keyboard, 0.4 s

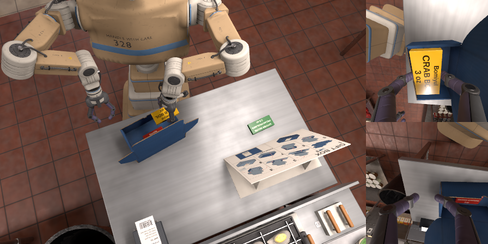R -330 1127 391, 6 90 -42, 91 12 39, 32, tips 0 -25 146, 0 24 146. L -63 1100 409, -15 99 -7, 49 1 -87, 51, tips 0 34 146, 0 -33 146. Base. Camera 2081, 1 95 32, 100 -1 0

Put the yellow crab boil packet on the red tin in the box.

R> a1 x1 L> a45 f21 s52 q1 x15
